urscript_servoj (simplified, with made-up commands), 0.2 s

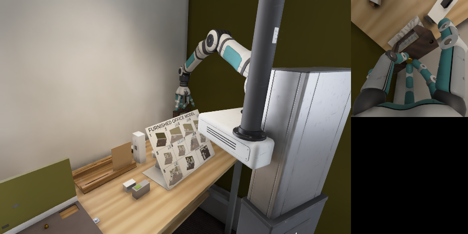R joints 2 56 65 4 59 -25, 743 -15 1023, 0 5 -100, 94 35 2, 13, tips 0 -16 147, 89 -29 145, 8 11 147, -8 12 146, -96 -31 142. Torso joints 816. Base. Camera -384 571 1387, 85 -40 -33, -42 -91 2
servoj([0.0434, 0.9719, 1.1387, 0.0625, 1.0310, -0.4375])
rq_move(233)
set_thumb([0.000, -0.016, 0.147])
set_index([0.089, -0.029, 0.145])
set_middle([0.008, 0.011, 0.147])
set_ring([-0.008, 0.012, 0.146])
set_little([-0.096, -0.031, 0.142])
set_torso([0.816])
set_base([0.000, 0.000, 0.0000])

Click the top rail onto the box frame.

servoj([0.0435, 0.9634, 1.1435, 0.0624, 1.0348, -0.4373])
rq_move(227)
set_thumb([0.000, -0.018, 0.146])
set_middle([0.010, 0.013, 0.147])
set_ring([-0.010, 0.014, 0.146])
set_little([-0.096, -0.031, 0.143])
